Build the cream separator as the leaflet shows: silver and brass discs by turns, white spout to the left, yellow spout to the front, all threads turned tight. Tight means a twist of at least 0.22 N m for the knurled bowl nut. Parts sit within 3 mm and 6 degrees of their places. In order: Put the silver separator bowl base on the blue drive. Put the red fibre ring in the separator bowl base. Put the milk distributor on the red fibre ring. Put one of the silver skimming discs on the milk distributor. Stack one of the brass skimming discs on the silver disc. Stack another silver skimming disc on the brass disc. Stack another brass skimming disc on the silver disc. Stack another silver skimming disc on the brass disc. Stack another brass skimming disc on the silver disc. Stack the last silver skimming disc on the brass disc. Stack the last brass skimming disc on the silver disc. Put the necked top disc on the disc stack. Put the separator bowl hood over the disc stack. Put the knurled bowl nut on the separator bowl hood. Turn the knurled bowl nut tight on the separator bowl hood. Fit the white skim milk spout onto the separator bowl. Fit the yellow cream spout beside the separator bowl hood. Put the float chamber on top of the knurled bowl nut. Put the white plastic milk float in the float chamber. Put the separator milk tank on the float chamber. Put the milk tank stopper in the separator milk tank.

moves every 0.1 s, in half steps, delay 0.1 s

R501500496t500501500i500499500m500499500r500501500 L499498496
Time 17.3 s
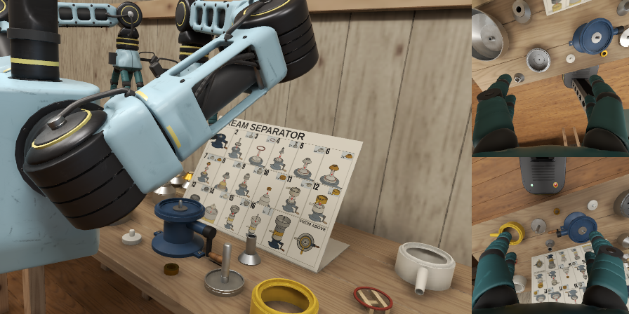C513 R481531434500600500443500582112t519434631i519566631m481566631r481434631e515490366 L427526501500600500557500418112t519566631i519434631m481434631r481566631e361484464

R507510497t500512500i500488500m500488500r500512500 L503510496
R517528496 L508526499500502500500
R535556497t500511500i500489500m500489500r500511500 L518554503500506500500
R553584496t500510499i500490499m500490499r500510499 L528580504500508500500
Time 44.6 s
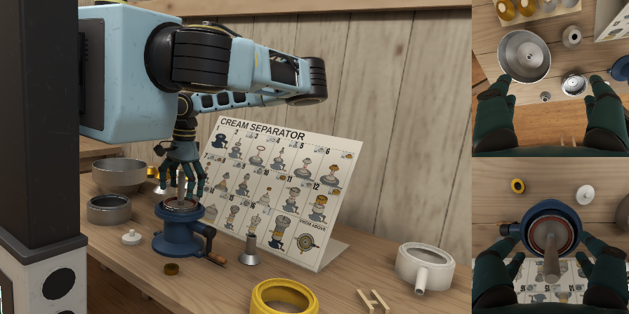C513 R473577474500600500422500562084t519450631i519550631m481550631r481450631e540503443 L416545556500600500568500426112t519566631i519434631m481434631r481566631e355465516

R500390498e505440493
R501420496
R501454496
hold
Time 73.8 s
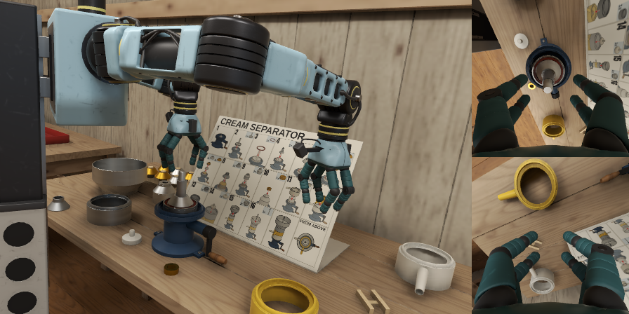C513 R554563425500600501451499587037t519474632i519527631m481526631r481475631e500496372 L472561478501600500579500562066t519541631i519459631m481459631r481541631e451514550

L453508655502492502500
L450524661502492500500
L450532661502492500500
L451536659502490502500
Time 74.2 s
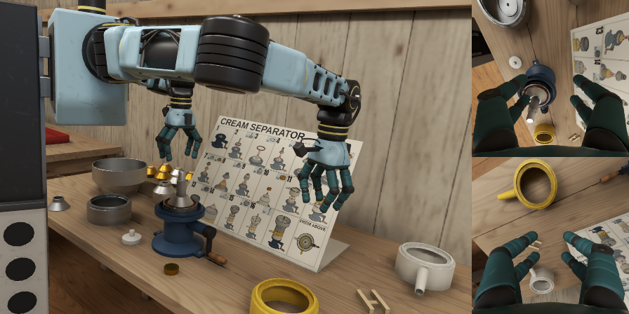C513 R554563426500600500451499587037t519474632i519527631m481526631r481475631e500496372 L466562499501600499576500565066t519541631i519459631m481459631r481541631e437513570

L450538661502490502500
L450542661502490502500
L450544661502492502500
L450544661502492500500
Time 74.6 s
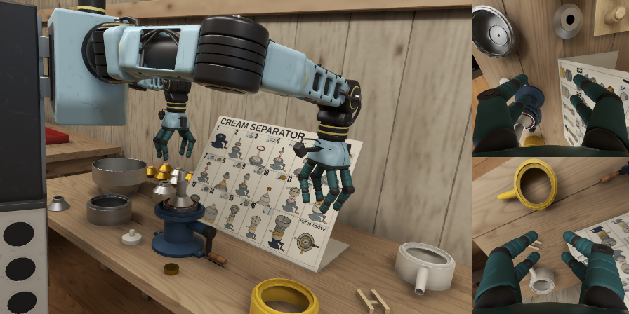C513 R554563426500600501451499587037t519474632i519527631m481526631r481475631e500496372 L458568528501600499572500569066t519541631i519459631m481459631r481541631e411512585

L451544659502492500500
L451546659502490500500
L453546659504490501500
L453548659504490501500
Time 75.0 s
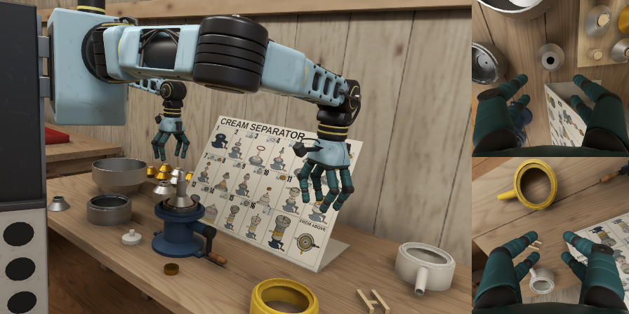C513 R554563426500600501451499587037t519474632i519527631m481526631r481475631e500496372 L451576553500600499569501573066t519541631i519459631m481459631r481541631e386508589

L453550657502492500500
L453554655502492500500
L454556653502492500500
L454560647502492498500
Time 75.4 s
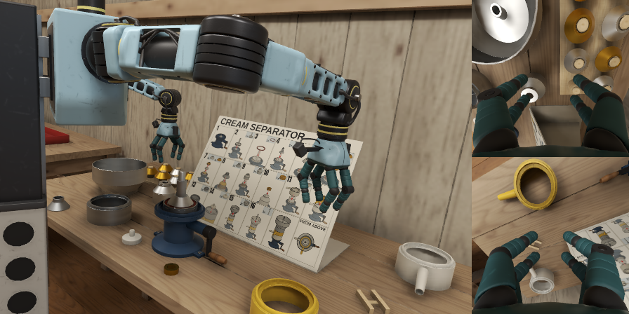C513 R554563426500600501451499587037t519474632i519527631m481526631r481475631e500496372 L443585579500600499565501576066t519541631i519459631m481459631r481541631e372504587

L458562637502490498500
L466560612
L474556581504494501500
L485540546
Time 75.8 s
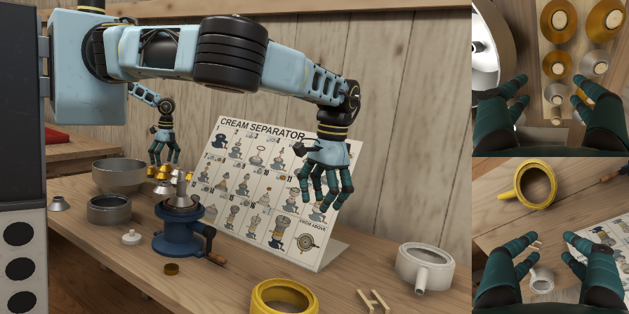C513 R554563426500600500451500587037t519474632i519527631m481526631r481475631e500496372 L437594600500600499562501579066t519541631i519459631m481459631r481541631e370504586

L493526521
hold
hold
hold
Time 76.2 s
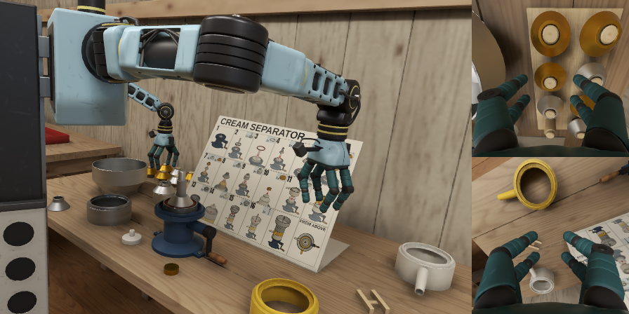C513 R554563426500600500451500587037t519474632i519527631m481526631r481475631e500496372 L436599605500600500561500579066t519541631i519459631m481459631r481541631e371506586

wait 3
L500500498
hold
L500500498
hold
hold
L498518500
L498538500498498498500e521508505
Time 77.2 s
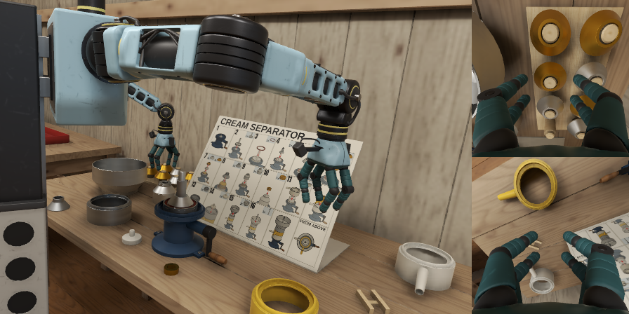C513 R554563426500600500451500587037t519474632i519527631m481526631r481475631e500496372 L436599604500600500561500579066t519541631i519459631m481459631r481541631e372506587

L498558500e526518504
L500562500e532520505
L498550498e522522501
L498530498e514516500
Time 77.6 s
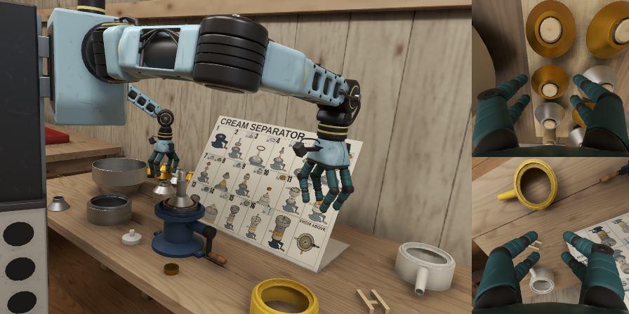C513 R554563426500600500451500587037t519474632i519527631m481526631r481475631e500496372 L436607604500600499560501580066t519541631i519459631m481459631r481541631e375509587

L498514500502500500500e510506501
Le506502501
hold
hold
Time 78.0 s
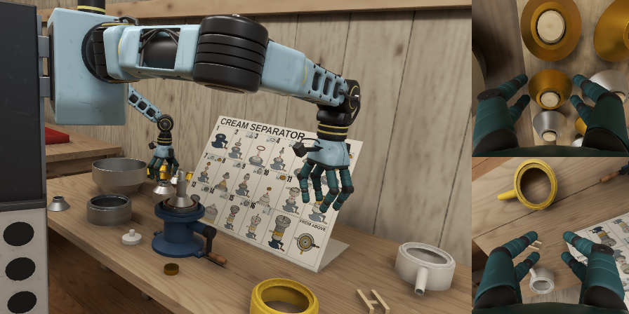C513 R554563426500600500451500587037t519474632i519527631m481526631r481475631e500496372 L436611604500600500560500580066t519541631i519459631m481459631r481541631e377510587

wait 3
Lt500489500i500511500m500511500r500489500
L498498498500498500500t500496500i500505500m500505500r500495500
Lt500496500
Lt500498500i500502499m500502499r500498499
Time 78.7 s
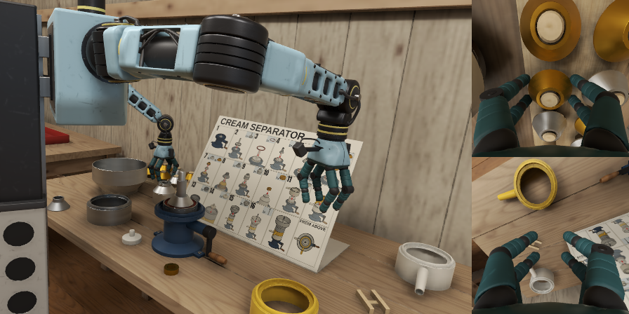C513 R554563426500600500451500587037t519474632i519527631m481526631r481475631e500496372 L436611604500600500560500580056t519536631i519463631m481463632r481536631e377510587

Lt500493500i500509499m500509499r500491499
L498500500t500489498i500516497m500516497r500484497
Lt499488498i500518497m500518497r500482497
L498496500m500518497
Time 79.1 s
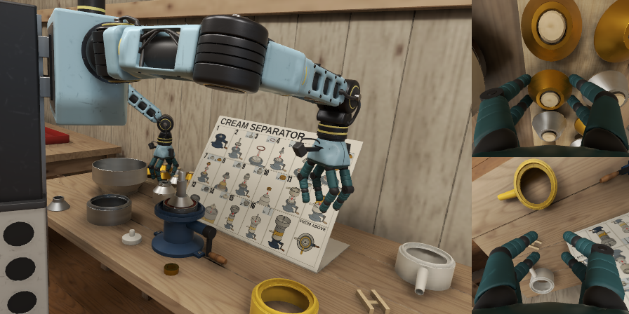C513 R554563426500600500451500587037t519474632i519527631m481526631r481475631e500496372 L436611604500600500560500580053t519534631i519464631m481464631r481535631e377510587

L498480500
L498460498500502500500
L501442494500504500500
L502430484500504500500
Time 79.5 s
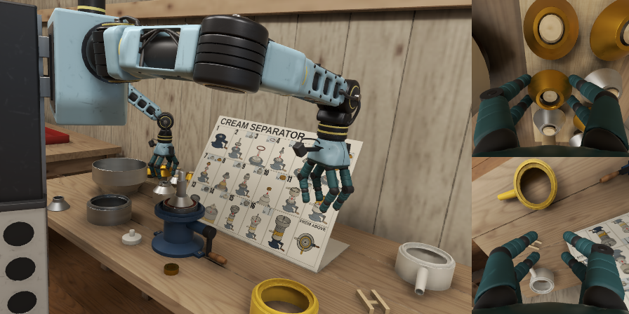C513 R554563426500600500451500587037t519474632i519527631m481526631r481475631e500496372 L436608604500600500560500580053t519534631i519465631m481464631r481534631e376509587

L513424451500508500500
L522422416500512500500
L531426381500516500500
L539428360498516500500
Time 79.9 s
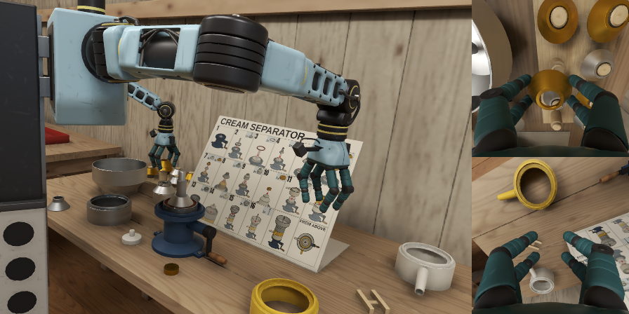C513 R554563426500600500451500587037t519474632i519527631m481526631r481475631e500496372 L438597598500600500563499578053t519534631i519465631m481464631r481534631e371505587

L541434346498518500500
L541436342498518500500
L542440338498518502500
L542444336498518502500e583518514
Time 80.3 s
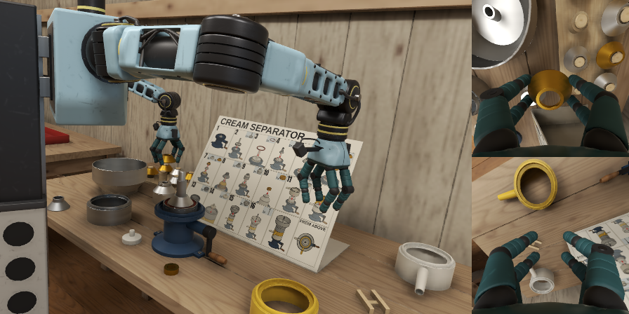C513 R554563426500600500451500587037t519474632i519527631m481526631r481475631e500496372 L446584572501600501571499570053t519534631i519465631m481464631r481534631e373505587

L542446336498518502500
L542448336498520500500
L542448334500520500500
L542450334500518500500
